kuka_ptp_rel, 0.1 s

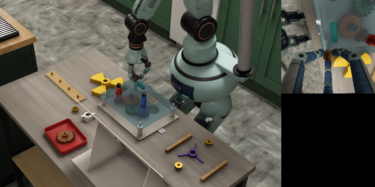R joints 12 -1 141 4 29 22, 255 -60 68, -1 0 -100, 79 -62 -1, 21, tips 0 -19 146, 16 9 145, -16 9 145. Torso joints 165. Base. Camera 1171 1030 1115, -51 -59 -63, -77 64 2

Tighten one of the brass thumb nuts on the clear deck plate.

PTP_REL {A1 -0.03, A2 0.09, A3 -0.12, A4 -0.06, A5 0.17, A6 13.13}
GRIP(5.9)
